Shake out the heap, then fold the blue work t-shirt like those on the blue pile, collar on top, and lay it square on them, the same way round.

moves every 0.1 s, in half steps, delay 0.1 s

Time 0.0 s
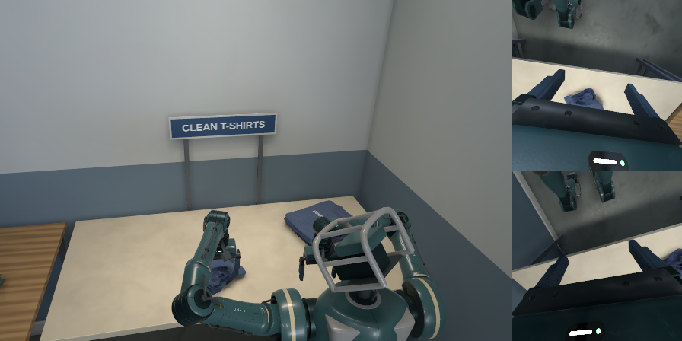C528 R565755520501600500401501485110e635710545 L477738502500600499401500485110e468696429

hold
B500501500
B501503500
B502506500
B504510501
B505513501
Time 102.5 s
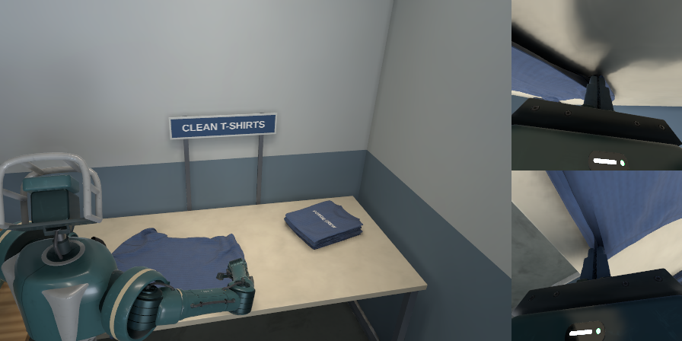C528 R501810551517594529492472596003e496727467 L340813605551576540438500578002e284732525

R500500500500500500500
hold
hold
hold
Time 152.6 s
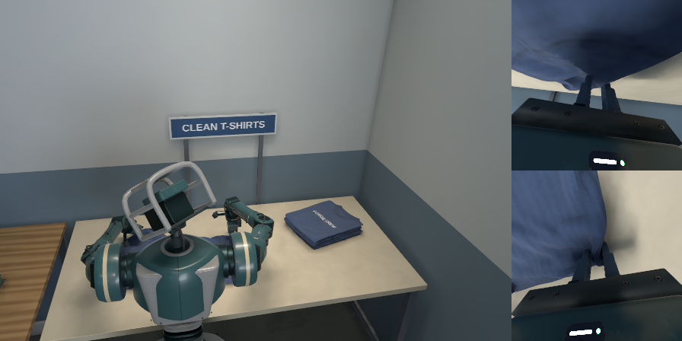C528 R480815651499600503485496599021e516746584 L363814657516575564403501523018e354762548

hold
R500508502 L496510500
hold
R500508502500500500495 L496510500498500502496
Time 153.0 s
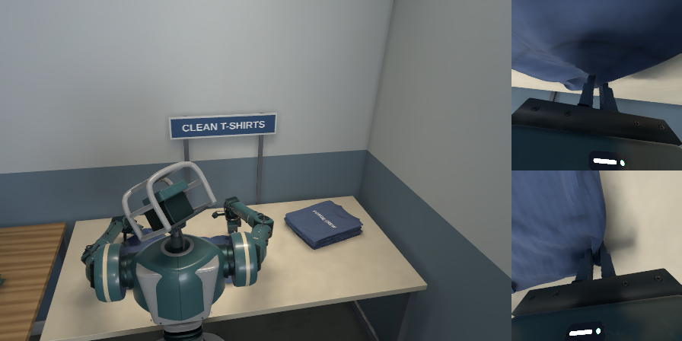C528 R480815651500600503485497599014e516746584 L363814657516575564403501523011e354762548

hold
L498512500
R500510502
R500510502500500500495 L498510500498500500495
hold
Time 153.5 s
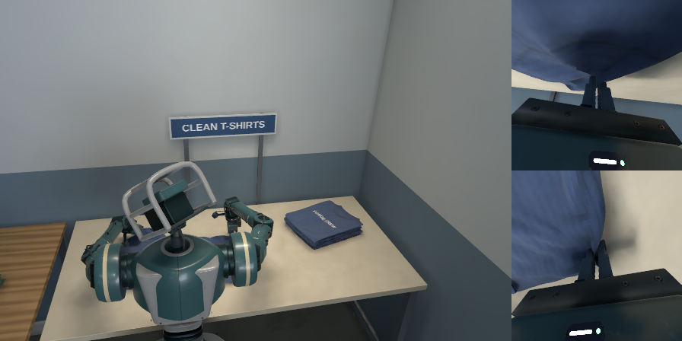C528 R480815651499600503485497599004e516746584 L363814657516575564403501524003e354762548

hold
R500508500
L498512500
hold
hold
R500510500
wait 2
R502506500 L496506498498498502500
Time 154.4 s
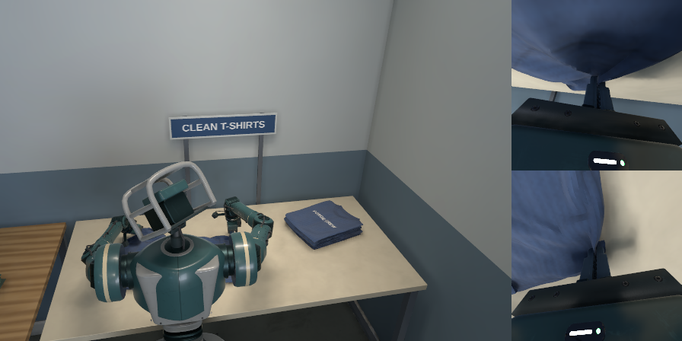C528 R480815651499600504485496599003e516746584 L363814657516575564403501524002e354762548

R504500500 L494498498500496502500
R506492500 L490488499500492502500
R508484499 L490476499500490500500
R508478499 L490466497500490500500
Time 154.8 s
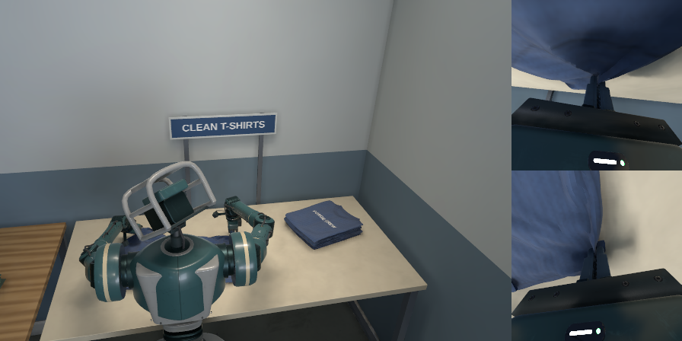C528 R481814651500600503485497599003e517746584 L361813657513575565402500520002e352762547

R508474499500498500500 L488464495502490500500
R508476497 L488466493502488502500
R508478495498500500500 L491468491500488502500
R507478492 L495468490498490500500
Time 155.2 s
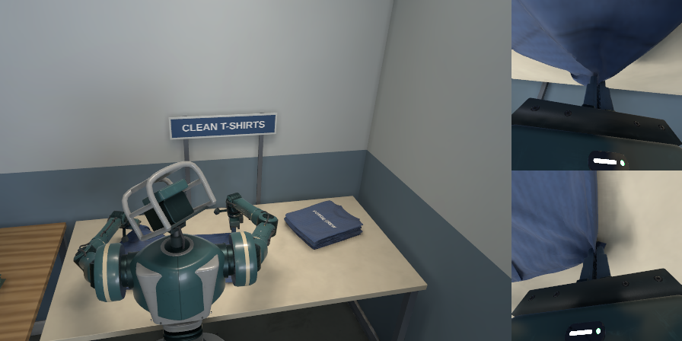C528 R483809650500600503485497599003e520744584 L359805656507575566401499511002e348761545

R507478492498500500500 L495468488498490500500
R509480491 L495468484498490500500
R509484489496500500500 L496470480496490500500
R507486488 L498474478496492500500
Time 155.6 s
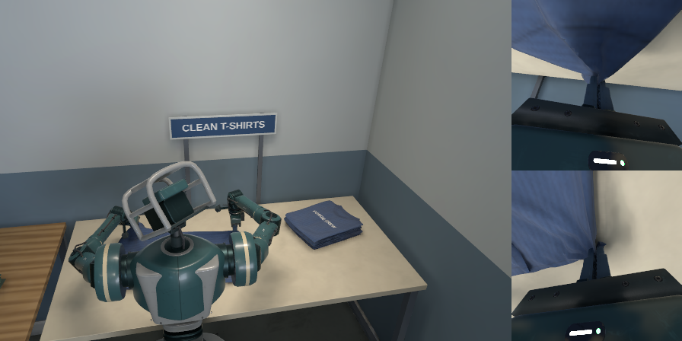C528 R484804648500600502485498599003e523742583 L358798652502576565400500504002e345759543

R505488490 L498478480498492500500
R505490492498500500500 L499484484
R502494494 L499490488498496502500
L500496494
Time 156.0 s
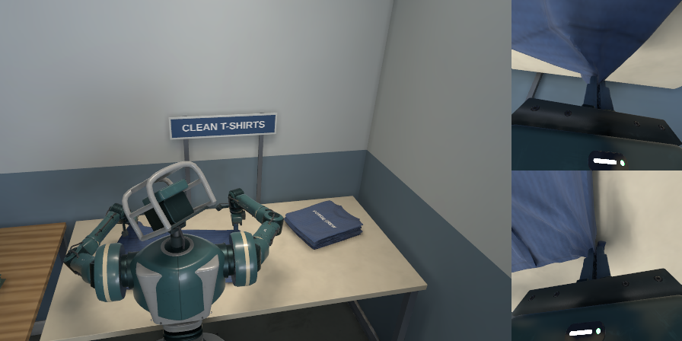C528 R485801646500600500485500599003e526741583 L357794648499577564400500499002e341759540

hold
R502500500
hold
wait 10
R500500496498500500500 L498498494498498500500
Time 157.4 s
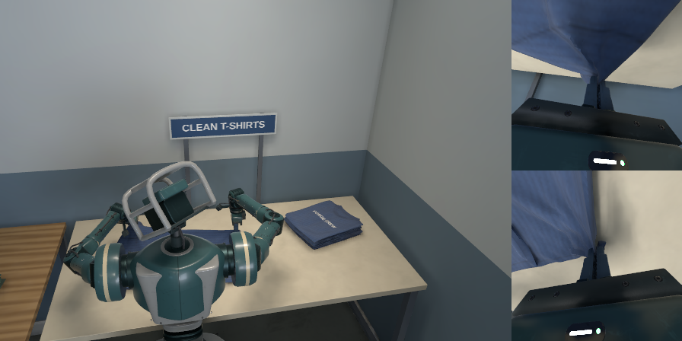C528 R485801646500600500485500599003e526740583 L358793648498577563400499498002e341759540

R500500494496500498500 L499498488494496500500
R503500490492500497500 L501496482490496497500
R503500488488500499500 L502496474488494497500
R503502484486500499500 L502494468484492499500
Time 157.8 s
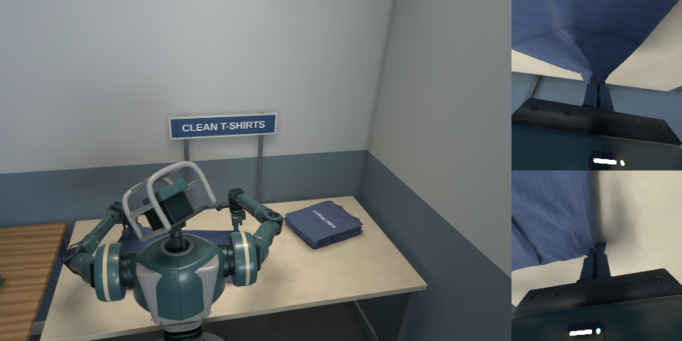C528 R486801644501600495485505599003e525740583 L358793645498580559400500496002e340758540

R503500482486500497500 L503494464480492498500
R504500480486500497500 L505494464480492496500
R506500480484500497500 L505496462482492497500
R505502482486500497500 L503496466482492499500e494486502
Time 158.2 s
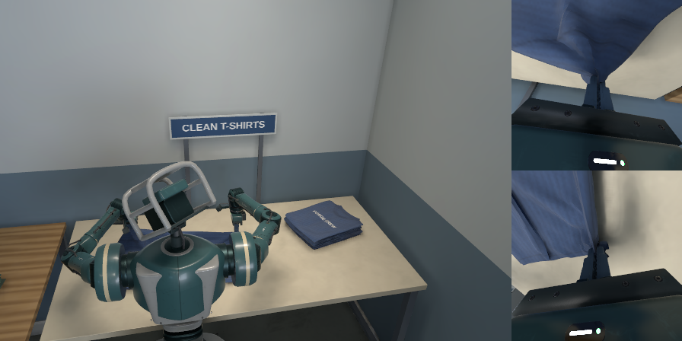C528 R486801641502599485485515598003e523740584 L359792637496588548401501490002e339757540

R503502486488500497500 L502496470484494499500
R503502488490500499500 L502496478488496499500
R503500492494500500500 L501498486492496499500
L501498492
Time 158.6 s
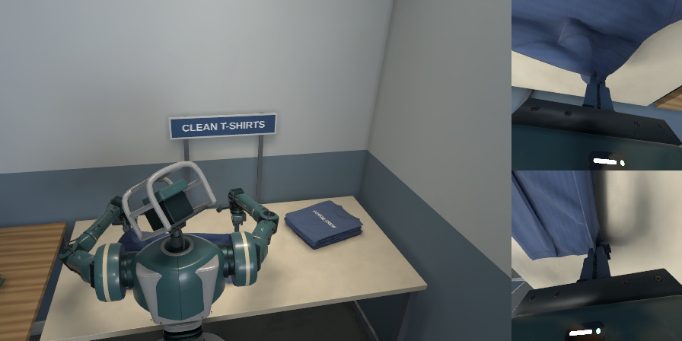C528 R487802638504597477485523596003e521741584 L359791631495592539401500486002e338755540

hold
R500500500
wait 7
R498504498
R496508498502500500500
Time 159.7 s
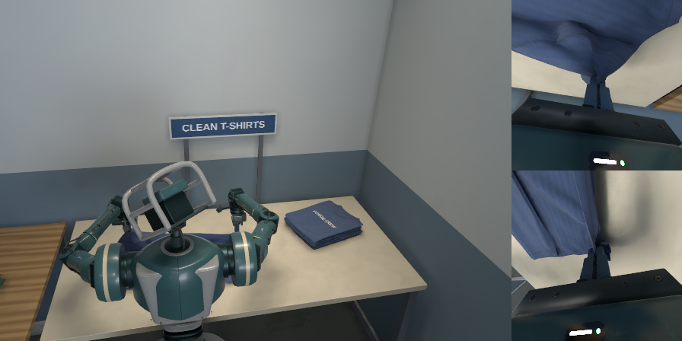C528 R487802637504597477485524596003e521741584 L359791631494592538401500485002e338754540

R494514496504500500500
R494518494504500500500
R493522491506500502500
R491524491508500503500
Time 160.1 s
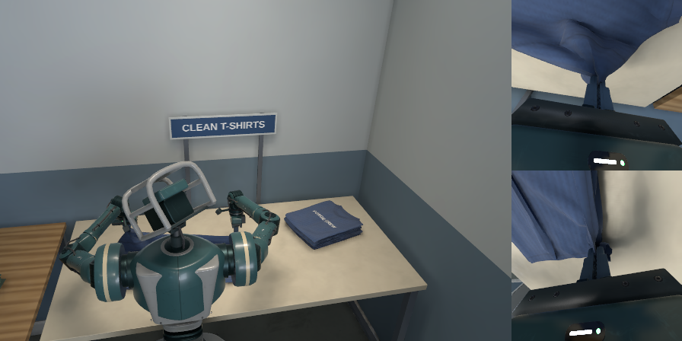C528 R486804636504598479485521597003e522742584 L359791631494592538401500485002e338754540

R490524493508500501500
R492520493506500500500
R492516493504500502500
R496510498504500502500
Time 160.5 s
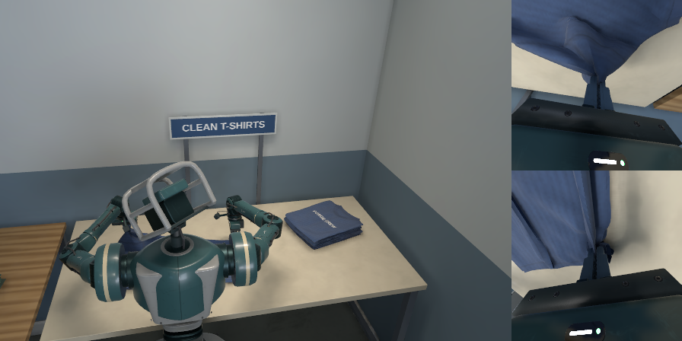C528 R484809635503599484485516598003e525744582 L359791631494592538401500485002e338754540

R498504500502500500500
hold
hold
hold
